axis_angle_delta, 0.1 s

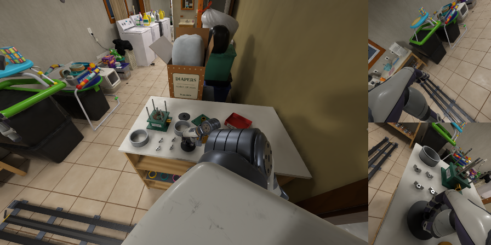R 295 -451 34, 1 0 -100, 100 7 1, 15, tips 15 31 124, 24 63 125, 6 61 125, -10 43 56, -22 42 51. L 624 -5 405, 0 0 -100, -100 0 0, 96, tips 15 12 123, 21 -106 124, 4 -106 125, -13 -107 122, -28 -104 102. Base. Head -58 46. Camera 92 -68 660, 37 -60 -72, -85 -52 0

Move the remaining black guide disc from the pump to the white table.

right position: 0.1 0.0 -1.4; rotation: 0.12 0.68 0.72 0.1; gripper: 0.0; thumb: 0.1 1.5 -0.4; index: -0.2 -0.9 -0.3; middle: 0.0 -0.5 -0.2; ring: 0.0 0.0 0.0; little: 0.0 0.0 0.0
left position: 0.1 -0.1 0.0
base: 0.0 0.0 0.0
